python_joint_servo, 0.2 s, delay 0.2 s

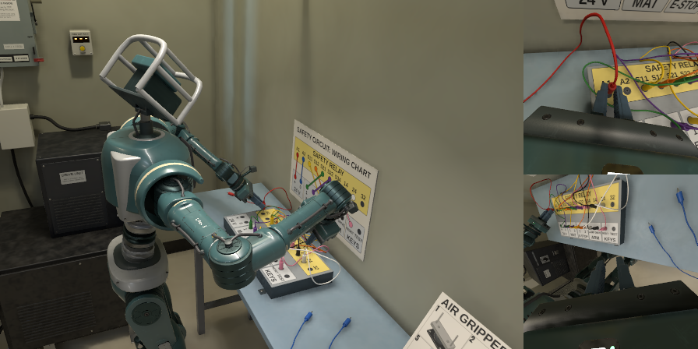R joints 87 84 -76 105 122 -88 11, 386 -338 1146, 1 53 -85, 21 -83 -52, 21. L joints 69 61 -101 118 20 -42 70, 490 205 944, 68 -24 -70, -34 -94 -1, 12. Torso joints 490. Base. Camera -130 -1184 1774, 37 83 -42, 92 -39 3
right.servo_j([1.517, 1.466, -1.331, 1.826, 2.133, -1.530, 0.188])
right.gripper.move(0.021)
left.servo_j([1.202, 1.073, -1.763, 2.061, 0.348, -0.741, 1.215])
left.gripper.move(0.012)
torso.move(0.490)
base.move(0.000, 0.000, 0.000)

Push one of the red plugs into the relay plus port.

left.servo_j([1.201, 1.061, -1.792, 2.041, 0.309, -0.725, 1.251])
left.gripper.move(0.000)
